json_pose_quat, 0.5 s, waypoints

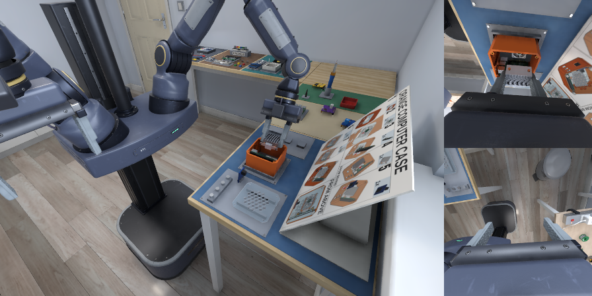R 362 -299 273, 0 0 -100, 0 -100 0, 110. L 509 181 96, 3 -47 -88, 100 7 0, 47. Base. Camera 716 -311 484, -50 60 -62, 78 62 -4
{"right": {"position": [0.362, -0.299, 0.273], "rotation": [0.000, -1.000, 0.000, 0.001], "gripper": 0.110}, "left": {"position": [0.509, 0.181, 0.096], "rotation": [0.176, 0.662, 0.710, -0.164], "gripper": 0.047}, "base": [0.000, 0.000, 0.000]}

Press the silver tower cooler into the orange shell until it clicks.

{"right": {"position": [0.363, -0.299, 0.273]}, "left": {"position": [0.508, 0.180, 0.059], "rotation": [0.180, 0.658, 0.712, -0.166], "gripper": 0.037}}
